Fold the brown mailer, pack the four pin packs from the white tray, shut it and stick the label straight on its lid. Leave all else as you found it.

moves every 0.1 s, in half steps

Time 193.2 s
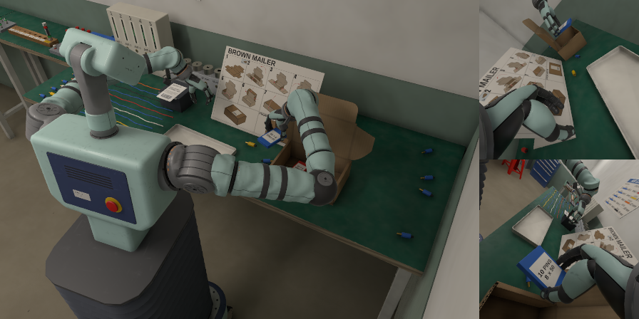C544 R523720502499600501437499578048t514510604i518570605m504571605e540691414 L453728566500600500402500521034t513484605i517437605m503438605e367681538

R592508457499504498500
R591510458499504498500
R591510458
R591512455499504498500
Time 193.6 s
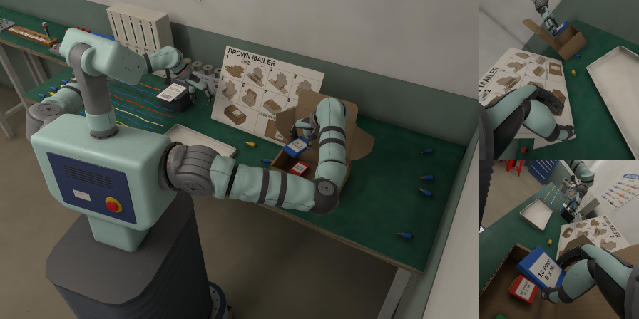C544 R544723493499600501439499579048t513510604i518570605m504571605e540690407 L453728566500600500402500521034t513484605i517437605m503438605e367681538

R589516457
R582522460
R556528473
R525530486
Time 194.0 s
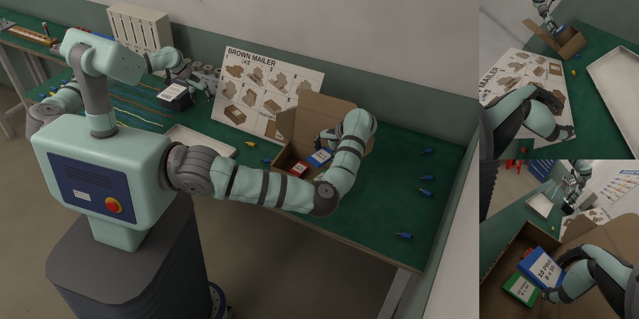C544 R561728485499600501440499580048t513510604i519570605m504571605e539691406 L453728566500600500402500521034t513484605i517437605m503438605e367681538

R506518495
hold
hold
hold
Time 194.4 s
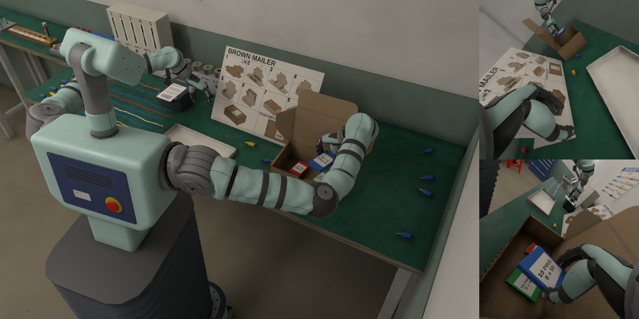C544 R562731484500600500440500580048t513510604i519570605m504571605e539692406 L453728566500600500402500521034t513484605i517437605m503438605e367681538

R499538498
R500578500
R498580501
R497562500
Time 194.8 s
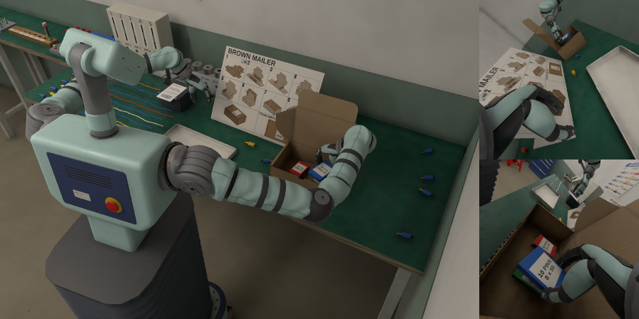C544 R562745485499600500440500580048t513510604i519570605m504571605e537700408 L453728566500600500402500521034t513484605i517437605m503438605e367681538

R496542498
R495528497t503525495i498483497m500492498
R496512498t501509500i499494500m500497500
Rt500499500i501500500m500501500
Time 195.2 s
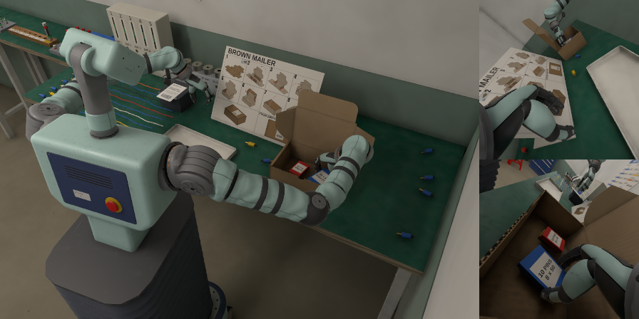C544 R562752485500600500440500580049t513509605i518570605m504571605e535704409 L453728566500600500402500521034t513484605i517437605m503438605e367681538

Rt500499500i501501500
Rt500499500i501502500m500502500
Rt500499500i500502500m500503500
Rt500495499i500506500m500506500
Rt500493499i499507500m500506500
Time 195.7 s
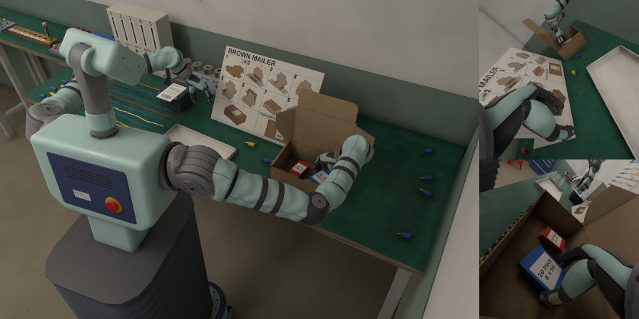C544 R562752485500600500440500580055t513506605i519573605m504574605e535704409 L453728566500600500402500521034t513484605i517437605m503438605e367681538

Rt500495500i499504500m500503500
Rt500498500i499499500m500499500
hold
Rt500501500
R496490498
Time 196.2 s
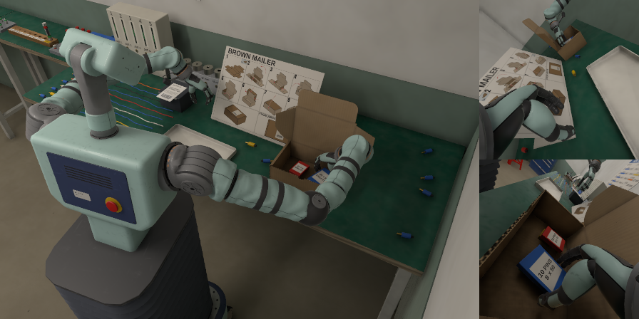C544 R562752485500600500440500580063t513501604i518577606m504577605e535704409 L453728566500600500402500521034t513484605i517437605m503438605e367681538

R496456498
R496418495
R488406489
R479408482
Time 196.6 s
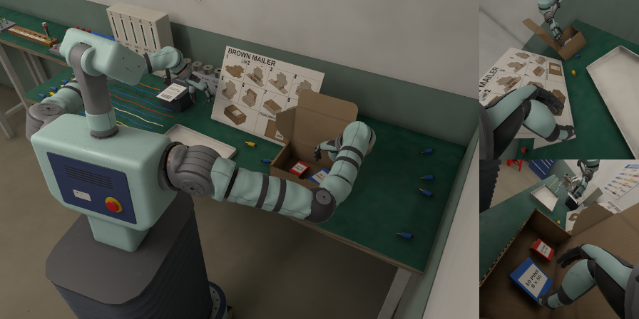C544 R561738484500600500441500580062t513501604i518577606m504577605e538696405 L453728566500600500402500521034t513484605i517437605m503438605e367681538

R466422464
R459438453e497466444
R471464467
hold
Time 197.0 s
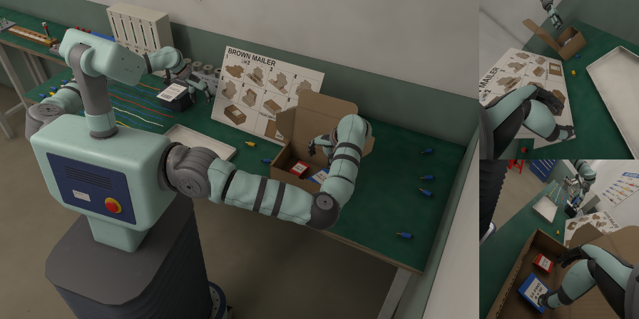C544 R554725476501600500441500580062t513501604i518577606m504577605e538688395 L453728566500600500402500521034t513484605i517437605m503438605e367681538

R496496498
hold
R495492504t500504500i500498500m500497500 L496496498t500503500i500497500m500497500
R483468526497502500500t500510500i500493500m500492500 L487492498500494500500t500506500i500494500m500494500
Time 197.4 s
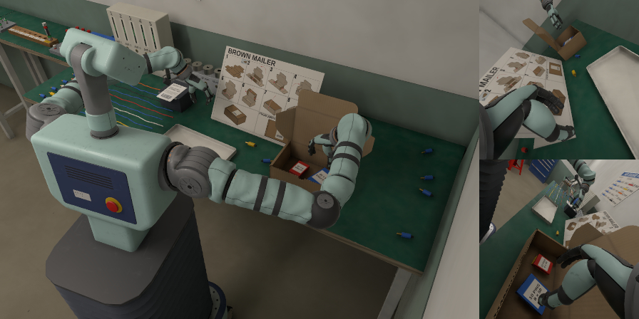C544 R554724478500600500441500580059t513503604i518575606m504575605e538688395 L453728566500600500402500520037t513486605i517436605m503436605e367681538

R465444551495504497500t500514500i500489500m500488500 L480488496500486500500
R457434564493506495500t500513500i500489500m500488500 L478486496500484500500
R456432565493508495500t500511500i500489500m500488500 L477486498502486499500
R456434565495506497500t500501500i500498500m500499500 L479486497500486500500
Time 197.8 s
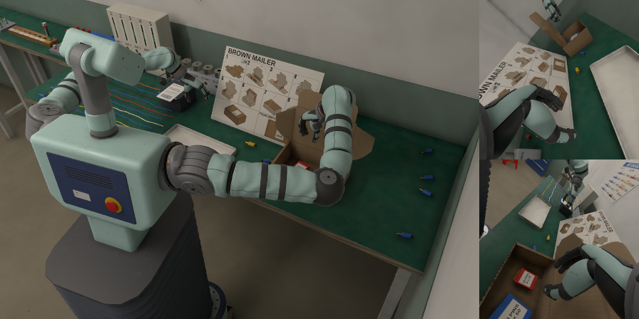C544 R546713490503600494444506583033t513517604i518563606m504562605e542680406 L449726566500600501401500510046t513490605i517432605m503432605e360679539

R456438565495506497500t500511498i500492498m500496499 L480486496500484500500
R453440568496506495500t500501500i500495500m500496500 L480484496500484500500
R449442569496506495500t500502500 L478484496500486500500
R444448570493506495500t500506499i500496499m500497499 L476486497500486500500
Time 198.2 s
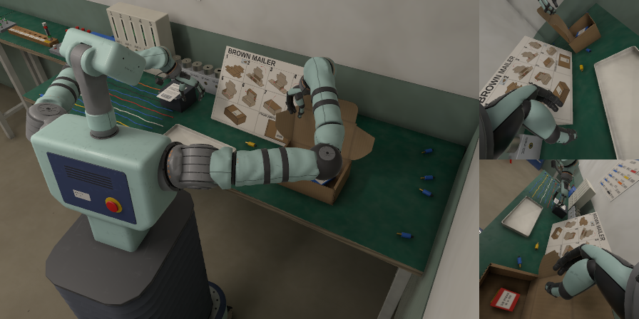C544 R535699507505599488449513585023t513521604i518557605m504557605e543675422 L444723565500600501400500497046t513490605i517432605m503432605e354676539

R441454570493506495500t502519494i500488496m500494497 L476486497500484500500
R439456570496506495500t500499500i500499500m500499500 L479486497500484500500
R437460568496506495500t499493502i500504501m500502501 L480486496500486500500
R437464568495506497500t499490503i500507502 L479484494500486500500
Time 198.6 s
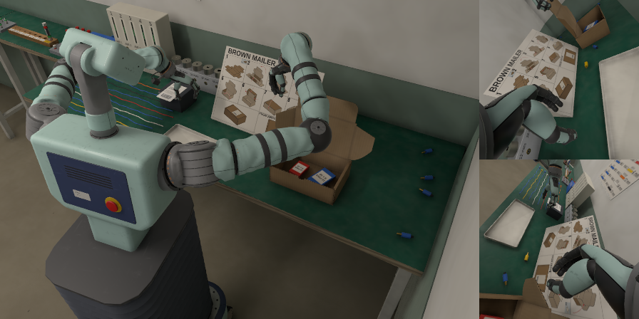C544 R522690523508598482453519586018t513524604i518554605m504556605e540671442 L440721565500600501401500485046t513490605i517432605m503432605e348673539

R436466569495506497500 L479486494500484500500
R433466569496506495500 L480486496500484500500
R434466568496506495500 L479486497500486500500
R434466568496506495500 L479486497500486500500
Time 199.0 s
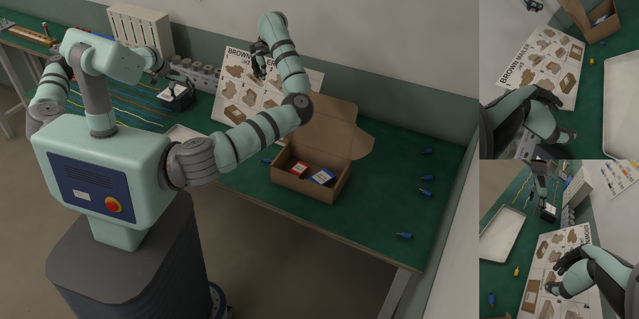C544 R510684537509597477457525587022t513522604i518557605m504557605e531664462 L436719565499600501403500475046t513490605i517432605m503432605e343669538

R434464568496506495500 L479486497500486500500
R435462565495506497500 L480484496501484502500
R435462565493506495500 L480486496501484502500e489480496
R437462565495506494500 L479486494500486500500
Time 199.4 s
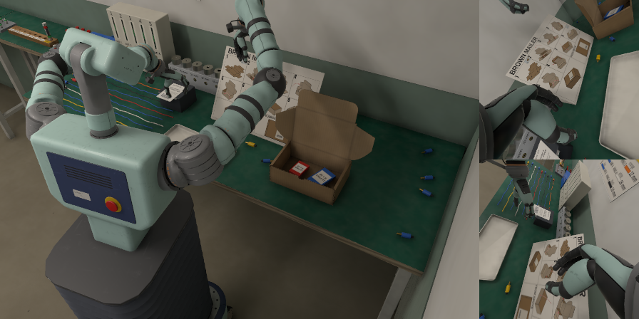C544 R496676552511595471462531587022t513522604i518557605m504557605e513655479 L432716564499600502407500463046t513490605i517432605m503432605e339665537

R441464560496504495500 L482486495502486499500
R462478533499502498500 L489490496
R487494506 L496494498500498500500
hold
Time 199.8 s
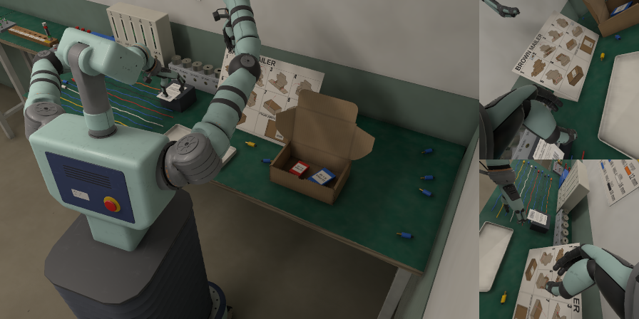C544 R487671561512594468465534587022t513522604i518557605m504557605e498648487 L429715564499600502410500457046t513490605i517432605m503432605e337664536

R506500495
hold
hold
hold
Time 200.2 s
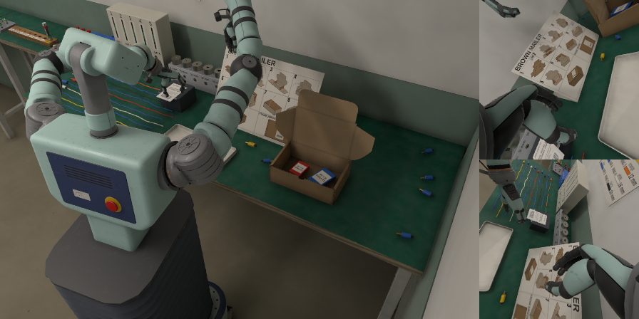C544 R488671561512594469465534587022t513522604i518557605m504557605e498649487 L429714564499600502410500457046t513490605i517432605m503432605e337664536

hold
R499500493
hold
hold
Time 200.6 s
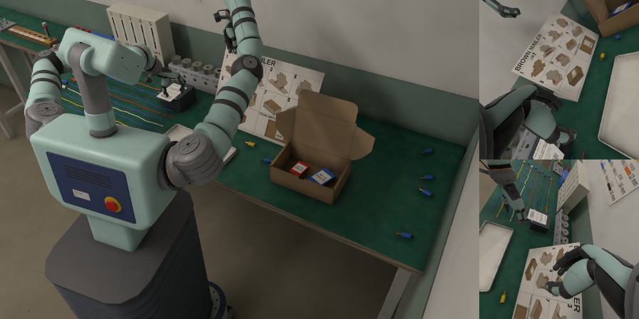C544 R488672561512594469465534587022t513522604i518557605m504557605e498649487 L429715564499600502410500457046t513490605i517432605m503432605e337664536

hold
hold
B499498499
B497490497
B495480495
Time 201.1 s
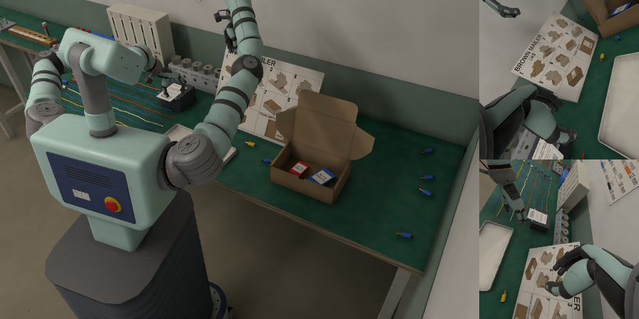C544 R489672560513594468465534587022t513522604i518557605m504557605e500649485 L430715564500600502409500458046t513490605i517432605m503432605e339664535

B492470492
B489461488
B486452486
B484446485
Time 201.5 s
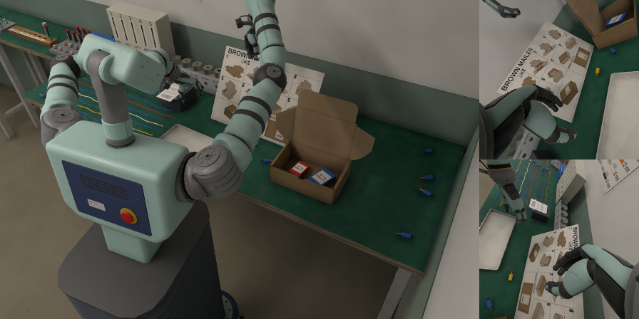C544 R505672548511594468468534588022t513522604i518557605m504557605e517649471 L446715554499600502408500460046t513490605i517432605m503432605e357663527

R499496493 B483442483
B482439482
B481438482
B482439482
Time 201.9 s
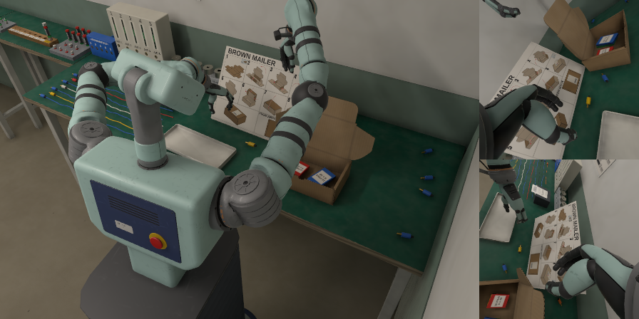C544 R536672522509594468473534590022t513522604i518557605m504557605e540649448 L478715531499600502406500466046t513490605i517432605m503432605e383664512

B483441483
B484446485
B486452486
L494498500 B488460488
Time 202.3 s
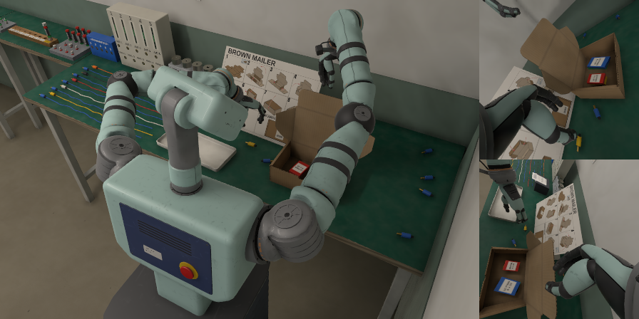C544 R561672499507594468477533592022t513522604i518557605m504557605e561649426 L504714511499600502404500470046t513490605i517432605m503432605e407664497

B491469491
B494479494
B497489497
hold
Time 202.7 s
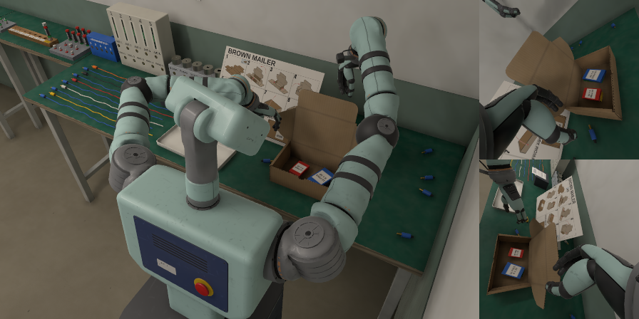C544 R571672490507594468479533592022t513522604i518557605m504557605e568649416 L513714503499600503404500472046t513490605i517432605m503432605e417664491

hold
hold
hold
hold
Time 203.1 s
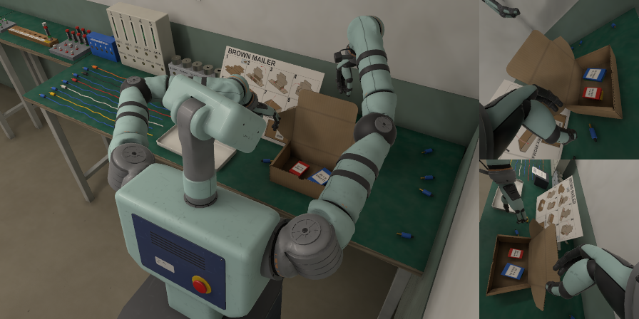C544 R570672491507594467479534592022t513522604i518557605m504557605e569649416 L513715504500600502404500472046t513490605i517432605m503432605e417664491

hold
hold
hold
hold
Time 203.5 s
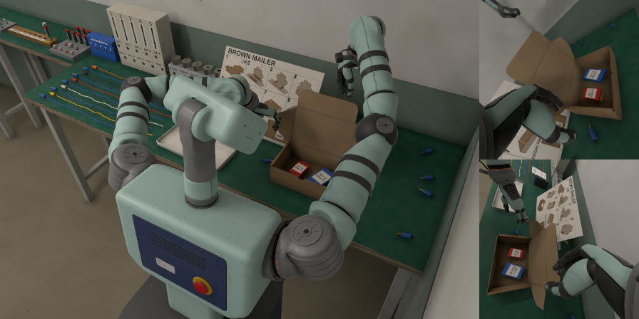C544 R570672490507594467479533592022t513522604i518557605m504557605e569649416 L513715503500600502404500472046t513490605i517432605m503432605e417664491

hold
Re492508507
Re488520513
Re483528517
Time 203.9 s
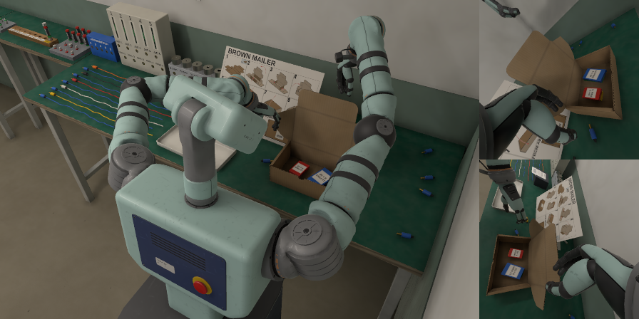C544 R570671490507594468479533592022t513522604i518557605m504557605e568651417 L513714503500600502404500472046t513490605i517432605m503432605e417664491

Re479528521
Re476526518
Re476520518
Re473518518
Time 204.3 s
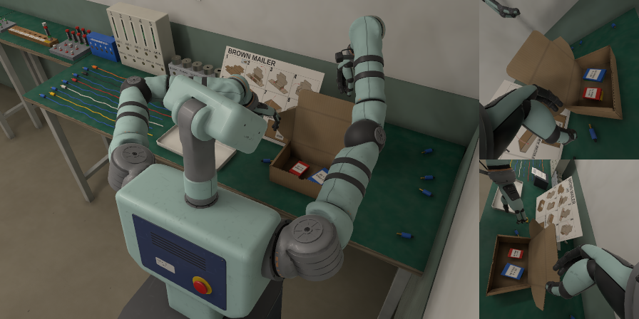C544 R570671491507594468479533592022t513522604i518557605m504557605e564657421 L513715503500600502404500472046t513490605i517432605m503432605e417664491

Re470514518
Re471510515
Re471508515
Re474506512
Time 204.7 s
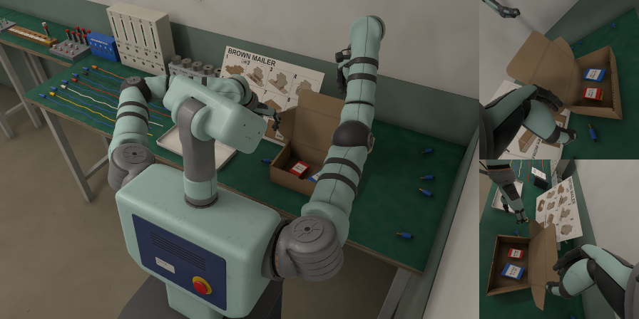C544 R570672491507594467479533592022t513522604i518557605m504557605e558660424 L513715503500600502404500472046t513490605i517432605m503432605e417664491

hold
hold
R518502493505510509500 L487488506499488498500
R536508493511522519500 L473480518496476495500
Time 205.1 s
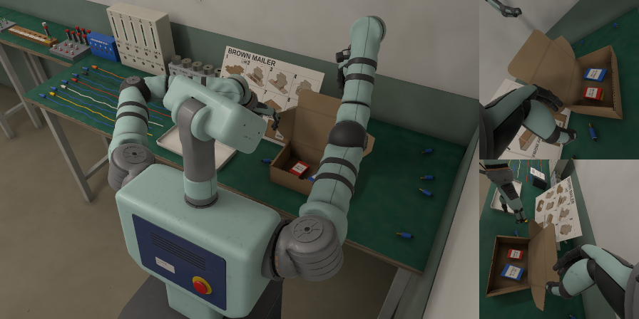C544 R572672491503595468481532593022t513522604i518557605m504557605e558661425 L511714504500600502405501469046t513490605i517432605m503432605e416663490

R543510494515524524500 L473478524495472494500
R541510496514524525500 L477478528496472495500
R541512496513526524500 L486478533496472495500
R540516497514526522500 L495480536495470497500
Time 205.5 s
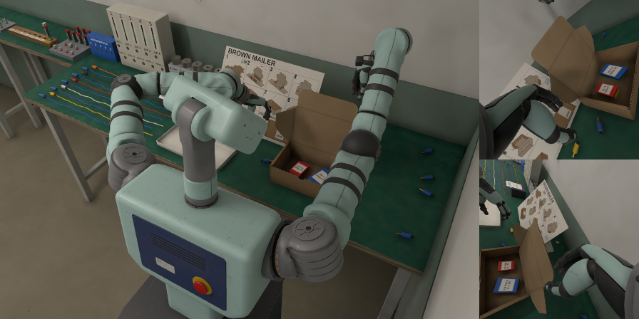C544 R580675491480596480495519598022t513522604i518557605m504557605e565666421 L507710511504600498414503449046t513490605i517432605m503432605e411661489

R540516497515524524500 L504484539495470497500
R537518497515524524500 L513486536496472495500
R534522497513526524500 L517486535498472494500
R529528496513526524500 L517488535498472494500
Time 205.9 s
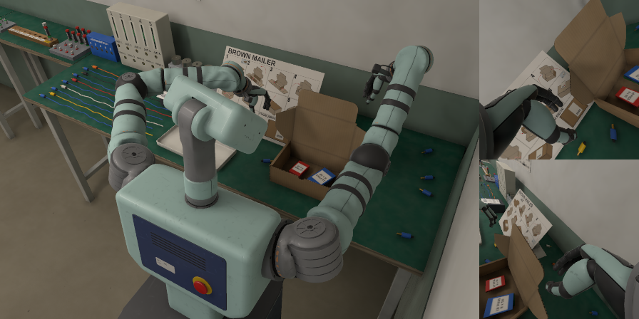C544 R588680492461592496512509599022t513522604i518557605m504557605e570674417 L509707520508600495428503431046t513490605i517432605m503432605e415660490

R519532494514524522500 L520490533496472495500
R509536492514524522500 L523490533496472495500
R502538490514524525500 L526492530496472495500
R495540488514524525500 L528492529498472494500
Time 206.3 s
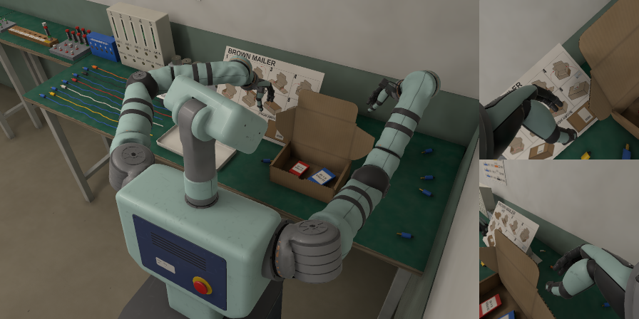C544 R591688492446583514530503595022t513522604i518557605m504557605e571690413 L515705528513599493445502417046t513490605i517432605m503432605e424660491

R491540487513524524500 L528494529498472494500
R489538488513524524500 L528494526496472495500
R492528488514524525500 L521494518496472495500
R494518490513522524500 L513496512498472494500
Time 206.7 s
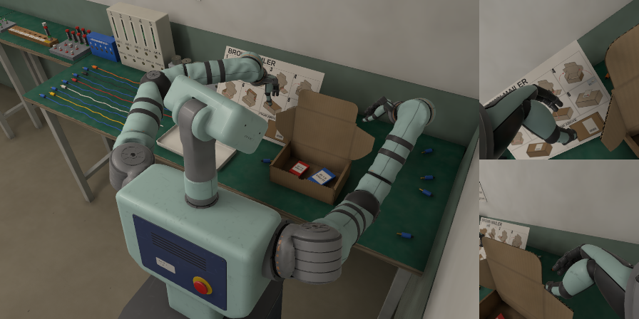C544 R589696490437569534547500588022t513522604i518557605m504557605e567707408 L521705534518598493464500407046t513490605i517432605m503432605e433660491

R495508494508514512500 L507496505
R497500497503504503500 L500496500502494499500
hold
hold
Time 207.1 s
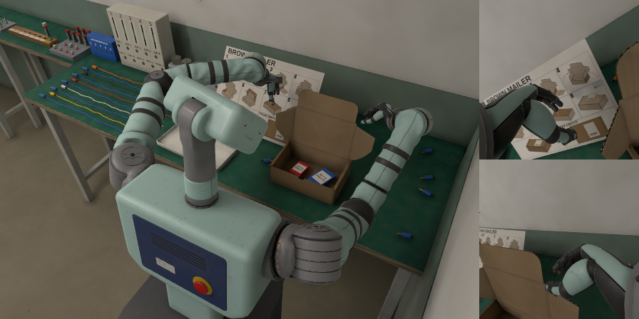C544 R589697490435564540553500585022t513522604i518557605m504557605e565710406 L522705535520598494472500404046t513490605i517432605m503432605e435659491

hold
hold
L500496494
R499496498
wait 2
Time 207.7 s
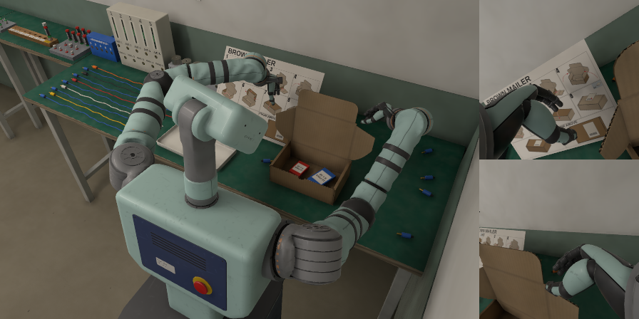C544 R589697490435565540552500585022t513522604i518557605m504557605e565710407 L522705534520598495472500404046t513490605i517432605m503432605e435659491

R472520514e502514487 L500504497498502501500
R444542527t500502500i500498500m500498500e496528480 L502512496497502500500
R441548527t500505500i500495500m500496500e493528480 L503516495
R447540522501500502500m500496500e489522488 L503514492
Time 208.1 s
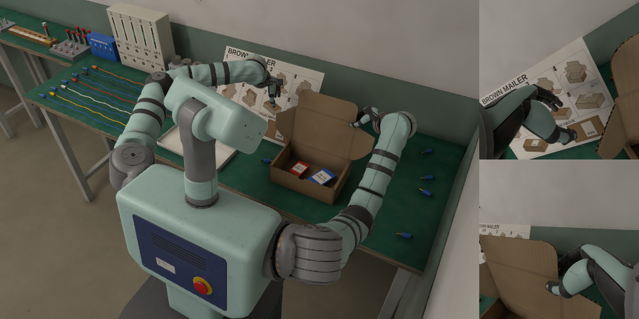C544 R580705495435565540553500585018t513524604i518555605m504555605e564715403 L523707534520598493471499404046t513490605i517432605m503432605e435661491

R470522511t500504500i500495500m500496500 L505514490500500497500
R490506501t500504500i500495500m500496500 L505514490
Ri500495500m500496500 L503514492
Rt500504500i500495500m500495500 L503514492
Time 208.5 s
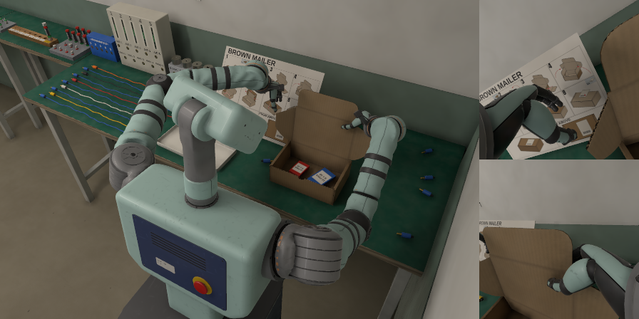C544 R576708497435564540553500585008t513529604i518549605m504550605e563717402 L524711533521597493471500404046t513490605i517432605m503432605e436663491

Rt500504500i500495500m500495500 L506514492499500498500
Rt500504500i500495500m500495500 L506516492
R499496498t500504500m500495500 L503514492500500497500e507506499
Rt500506498i500494498m500499499 L503512492
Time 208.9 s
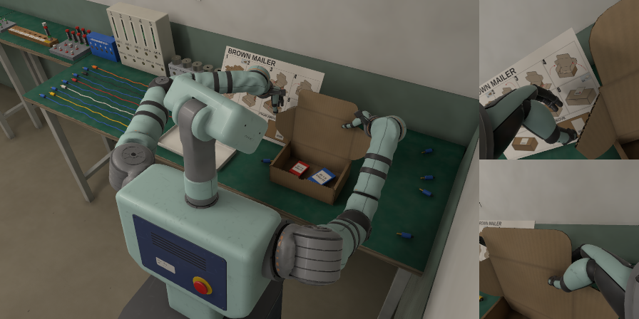C544 R577708497435564540553500585000t513532605i518545606m504544605e563717402 L525715531523597492471499404046t513490605i517432605m503432605e436665491

R497504497t502521490i499485492m500495496 L500506494
R497512497t505533481i498478487m500491494e508504493 L499502493499500498500
R499512498t505534478i499475485m501489494e510502494 L497502484497500487500
Ri500474485 L498508473493500477500
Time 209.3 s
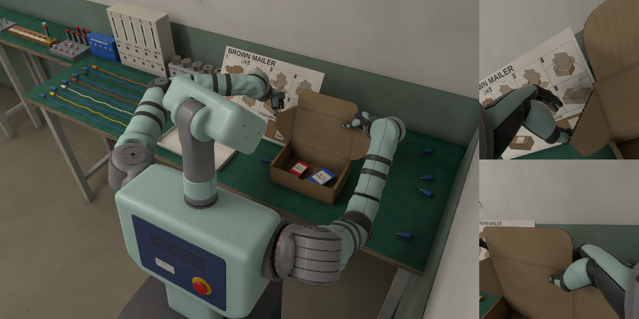C544 R576709497435564541552499585000t514535603i517544605m501543604e564717401 L525717529527596492471500404046t513490605i517432605m503432605e435666491

Rt503532479 L498512467492500473500
L499510466492500473500
Rt503532480i498474484 L508506464492500473500
L518504460490500474500
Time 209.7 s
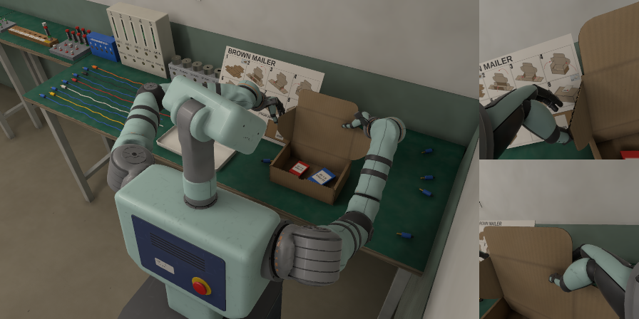C544 R576709497435564541552499585000t515535603i517544605m501543604e564717401 L526719522546588486471500404046t512490604i517432605m503432605e427671491

L528500465490500474500
L533502474493500474500
L535502485493500477500
L534502494494500481500t502497500i500503500m500503500
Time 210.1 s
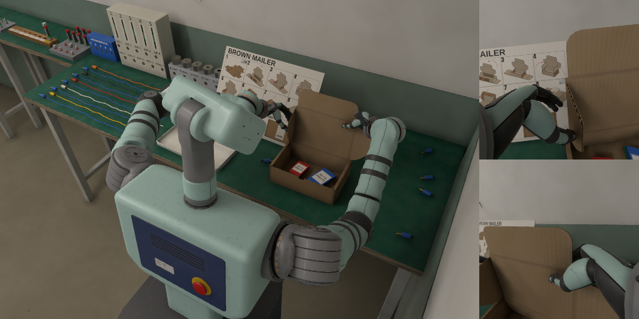C544 R576709497435564541553499585000t515535603i518544605m501543604e564717401 L532720516560578481471500404046t511490604i517432605m503432605e426678491

Rt502532480m503489494 L531502496497500484500t502492500i500504500m500502500
L527502498495500486500t503482498i500510499m500505499
L523502502497498487500t504471493i500517497m501509498
L517502501498498491500t504468490i500519495m501511498
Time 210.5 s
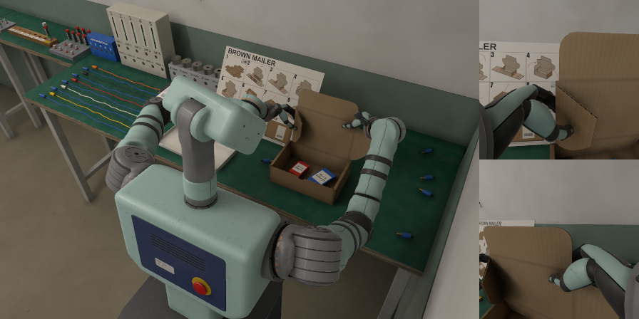C544 R576709497435564541553499585000t515535603i518544605m503543604e564717401 L540720516569569478470499404025t512478603i517442604m503437604e430683490

L513498502t503478492m500509498
Rt500525487i498479489m501492496 L508498501502500499500t502487496i500507498m500507499e511496501
R497502497t500509496i499493497m500497498 L507496499502500499500i500507498m500506499
R497498497t500499500i500501500m500501500 L509496498t502489496i499508498m500505500
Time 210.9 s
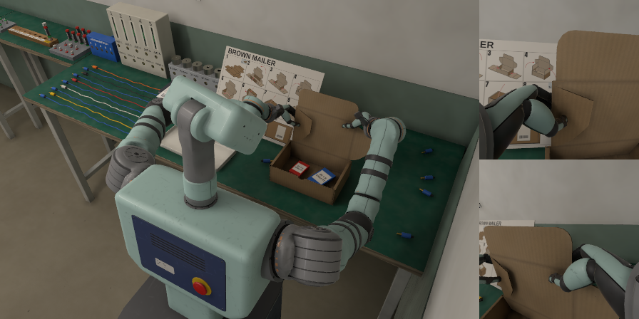C544 R576709497435564541553499585000t515535603i518545606m503544604e564717401 L541721516571567478471500404003t512465600i518451602m504448602e431683490

Rt500499500i500501500m500501500 L509498495t503486495i499510497m500505500
R500498497499500498500t500498500i500501500m500501500 Lt503486494i499511496m500505499
R510486494492502488500t500498500i500501500m500502500 L505500490t503487495i500512496m500506498
R522476489485506476500t500494500i500506499m500506500 L505500490t503492497i500509497m500505498
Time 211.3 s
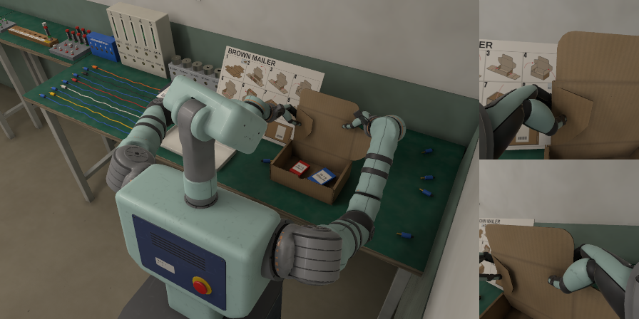C544 R577708497438568539553500585002t514531604i517547606m503546605e565716401 L542720516571567478471500404000t512463600i517451603m504449604e432683490

R528472486482508473500t499488500i500511499m500511500 Lt502496499i500507498m500504499
R529472488482508473500t499482500i500516499m500516500 Lt501498500i500504499m500502500
R529472488482508473500t499482500i500517500m500517500 L496496495502500509500t501499500i500501500m500501500
R529474488482508473500t499489501m500512501 L489490499504500517500t500499500i500499500m500499500
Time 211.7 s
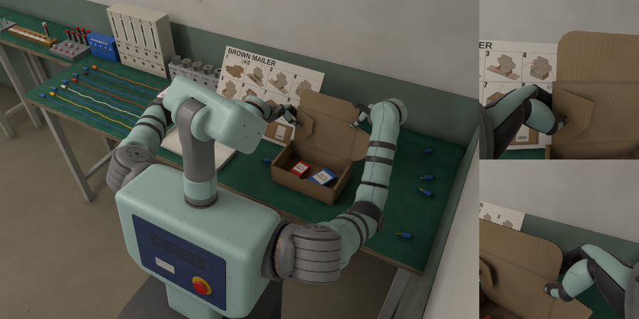C544 R583704495453582533558500582029t513518604i518560605m503559605e570709404 L542720516571567478471500404002t512464601i517451604m504449604e432682490

R532480491484508479500 L477480510507500523500t500500499i500499500m500499499
R532488494488510484500 L465470520508500527500t500500499i500498500m500498499
R532492494491512487500 L455462537509500532500t500500499i500498500
R529492493491510489500 L457462545509500529500t500508501i500494500m500494501
